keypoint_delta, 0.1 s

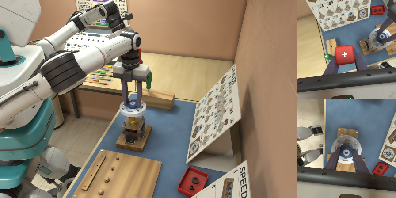R -66 524 759, 0 100 0, 96 0 -26, 43. L -53 441 950, 45 87 -21, -42 0 -91, 42. Camera 716, 0 55 83, 100 0 0

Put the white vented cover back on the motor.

R500501500510501497490501503 L499499500505500509497499491
